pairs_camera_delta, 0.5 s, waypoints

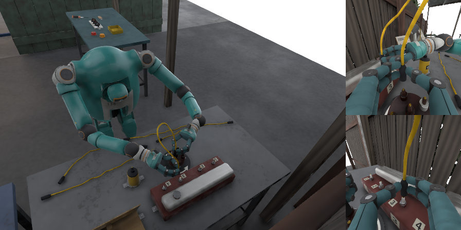R 19 254 996, 92 37 -10, -31 57 -76, 8, tips 0 -11 143, 12 13 145, -12 14 146. L 17 177 1070, -57 62 -54, -82 -37 44, 8, tips 0 12 144, 12 -13 146, -12 -14 146. Base. Camera 1006, 6 -74 -67

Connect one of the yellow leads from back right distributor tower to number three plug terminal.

R: position x=+15 y=+10 z=-2 rotation rx=+0.0 ry=+0.0 rz=+0.4 grip=-8 thumb thumb_x=+0 thumb_y=+22 thumb_z=-12 index index_x=+0 index_y=-19 index_z=-9 middle middle_x=+0 middle_y=-19 middle_z=-9 | L: position x=+0 y=+1 z=+1 rotation rx=-0.1 ry=+0.4 rz=+0.5 grip=-8 thumb thumb_x=+0 thumb_y=-17 thumb_z=-9 index index_x=+0 index_y=+14 index_z=-5 middle middle_x=+0 middle_y=+15 middle_z=-7 | base forward=-1 left=+0 turn_left=+0.0
